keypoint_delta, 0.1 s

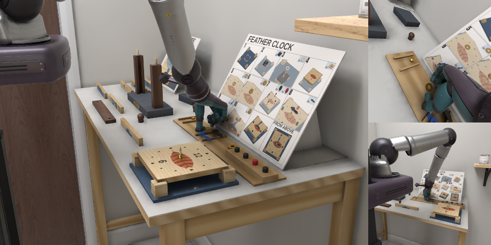R 63 408 1120, 2 100 3, 62 -3 79, 19, tips 17 23 106, 17 71 108, 6 43 74, -10 40 66, -21 39 60. Base. Camera 410, -1 32 95, 100 2 0

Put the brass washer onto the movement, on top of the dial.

R501502500504499506495499494t501505500i500495500m500500500r500500500l500500500 B500500500
